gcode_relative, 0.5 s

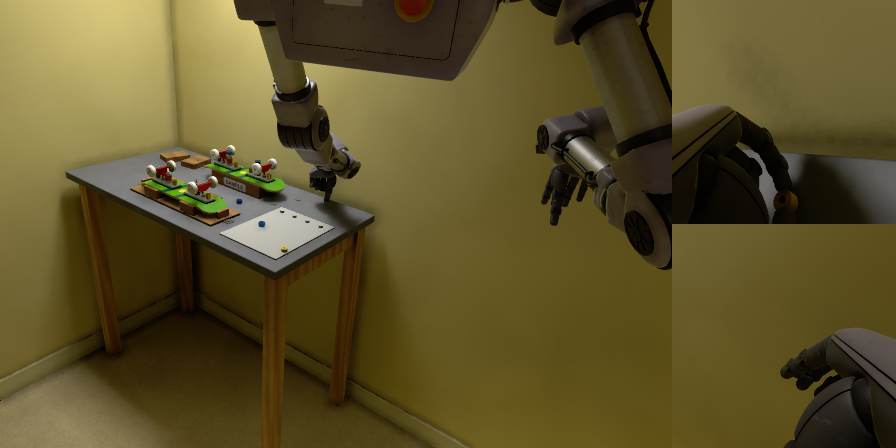R 307 -329 1006, 0 0 -100, 100 0 0, 96, tips 15 -12 123, 26 105 124, 5 106 125, -16 106 122, -40 102 103. L 582 265 800, 1 0 -100, -89 -46 -1, 3, tips 15 -32 108, 22 -57 109, 5 -44 65, -12 -41 57, -27 -39 53. Base. Camera -683 -166 1348, 86 27 -43, 33 -94 8

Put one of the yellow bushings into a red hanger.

T2 G91 G1 X-58.1 Y89.3 Z42.1 A0.2 B-0.9 C-11.8 S0.0
T2 M100 (middle) 0.0 -1.0 -1.5
T2 M100 (ring) -0.1 -0.9 -0.5
T2 M100 (little) -0.4 -1.6 -1.5
